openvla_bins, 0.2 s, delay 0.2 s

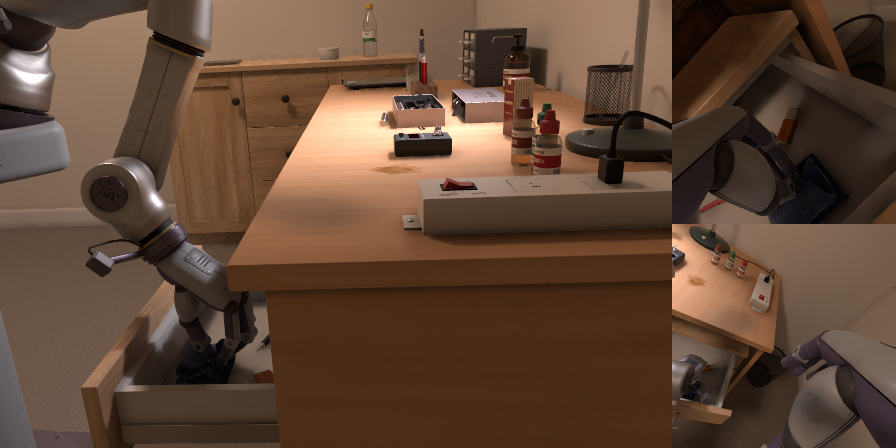R -364 -186 534, 5 94 33, 93 8 -36, 106, tips 16 -12 136, 28 115 137, 6 116 138, -18 116 134. L -160 174 778, 0 92 40, -98 -9 19, 1, tips 17 -44 136, 23 -62 137, 6 -62 137, -12 -58 134. Camera 942, -5 -95 -32

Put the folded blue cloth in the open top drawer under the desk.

128 128 128 128 128 128 255 128 128 128 128 128 128 128 128 128 128 128 128 128 125 127 128 128 128 0 128 128 128 128 128 128 128 128 128 128 128 128
